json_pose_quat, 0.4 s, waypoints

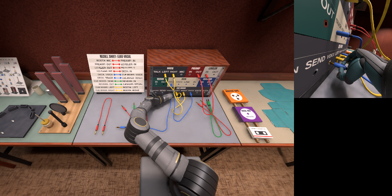R 616 -24 47, 59 -41 -70, -5 -88 47, 1, tips 14 29 91, 15 48 92, 6 38 53. Base. Head 0 49. Camera 18 160 710, 66 0 -75, 0 -100 0
{"arm": {"position": [0.616, -0.024, 0.047], "rotation": [0.239, 0.919, 0.055, 0.308], "gripper": 0.001, "thumb": [0.014, 0.029, 0.091], "index": [0.015, 0.048, 0.092], "middle": [0.006, 0.038, 0.053]}, "base": [0.000, 0.000, 0.000], "head": [-0.001, 0.851]}

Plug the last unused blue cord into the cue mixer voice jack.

{"arm": {"position": [0.641, -0.023, 0.047], "rotation": [0.239, 0.919, 0.055, 0.309], "gripper": 0.000, "thumb": [0.017, 0.046, 0.080], "index": [0.019, 0.031, 0.081], "middle": [0.006, 0.038, 0.052]}}
